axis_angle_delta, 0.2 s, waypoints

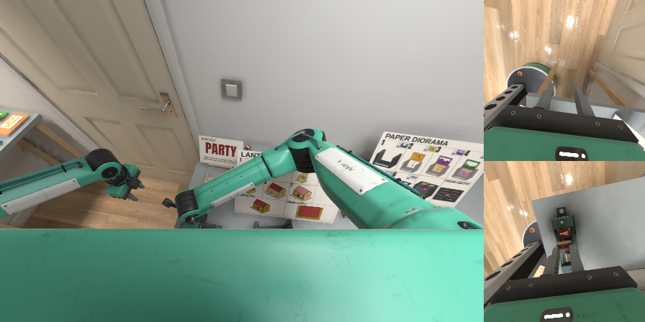R 290 174 77, -5 8 -100, 98 -16 -6, 21. L 397 403 143, -1 0 -100, 98 -18 -1, 42. Base. Head 0 58. Camera 124 4 813, 53 0 -85, 0 -100 0

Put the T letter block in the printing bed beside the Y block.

right position: 0.2 0.3 -0.4; rotation: -0.02 -1.00 0.02 1.2; gripper: 1.2
left position: 0.0 0.0 0.0
base: 0.0 0.0 0.0
